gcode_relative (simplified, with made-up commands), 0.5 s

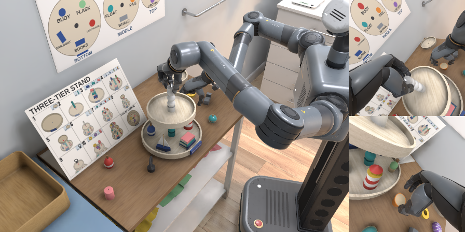R 544 -40 71, 0 0 -100, 100 0 0, 49, tips 17 14 124, 26 79 125, 6 80 124, -13 40 67. L 598 121 268, 1 1 -100, -68 74 0, 22, tips 17 -27 124, 25 -64 124, 6 -65 124, -13 -41 58. Base. Camera 393 1018 970, 16 -72 -68, -98 -21 0

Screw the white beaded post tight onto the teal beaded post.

T1 G91 G1 X0.0 Y0.0 Z0.0 A0.0 B0.0 C0.0 S48.7
T2 G91 G1 X-0.6 Y1.3 Z0.4 A0.0 B-0.1 C-26.6 S23.8
T2 M100 (thumb) -0.2 19.3 5.1
T2 M100 (index) 1.0 -8.5 2.4
T2 M100 (middle) 0.0 -10.9 3.6
T2 M100 (ring) -0.2 0.1 -0.2
